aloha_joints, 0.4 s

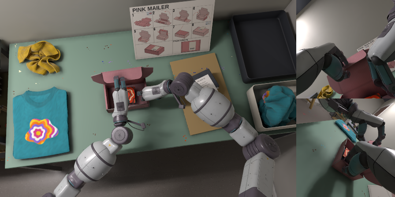R joints 66 34 -50 98 79 -60 -53, 699 -11 835, 21 17 -96, -3 99 17, 4, tips 21 46 153, 29 70 155, 5 71 155. L joints 44 35 -46 119 -48 -55 78, 745 110 947, 85 1 -52, -52 -1 -85, 26, tips 21 -35 153, 30 -81 155, 6 -81 154. Torso joints 462. Base. Camera 297 35 2106, 30 -4 -95, -12 -99 0
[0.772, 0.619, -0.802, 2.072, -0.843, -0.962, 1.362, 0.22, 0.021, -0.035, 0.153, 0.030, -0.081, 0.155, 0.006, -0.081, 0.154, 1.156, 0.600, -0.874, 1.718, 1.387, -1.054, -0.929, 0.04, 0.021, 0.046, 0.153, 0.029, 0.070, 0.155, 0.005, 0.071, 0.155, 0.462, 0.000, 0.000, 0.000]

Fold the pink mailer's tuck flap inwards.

[0.761, 0.631, -0.795, 2.127, -0.813, -0.994, 1.324, 0.26, 0.021, -0.033, 0.153, 0.030, -0.083, 0.155, 0.006, -0.083, 0.154, 1.155, 0.600, -0.873, 1.718, 1.387, -1.054, -0.930, 0.05, 0.021, 0.045, 0.153, 0.029, 0.071, 0.155, 0.005, 0.073, 0.155, 0.462, 0.000, 0.000, 0.000]
